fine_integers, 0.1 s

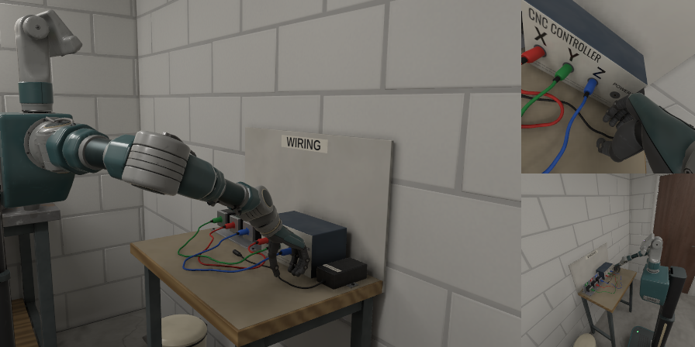R 500 -432 34, 1 5 -100, 98 -22 0, 29, tips 15 25 124, 21 69 125, 4 69 125, -12 69 121, -27 71 109. Base. Camera -240 -1167 459, 66 74 -16, 75 -66 1
49978,-43193,3379,-24247,-19431,-682,2929,1526,2483,12409,2131,6903,12513,379,6919,12521,-1242,6940,12147,-2743,7135,10913,0,0,0

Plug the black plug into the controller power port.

50726,-41037,1792,-23878,-19914,-645,2925,1544,2490,12411,2115,6984,12536,384,6943,12508,-1252,7021,12120,-2727,7063,10917,-2,8,3
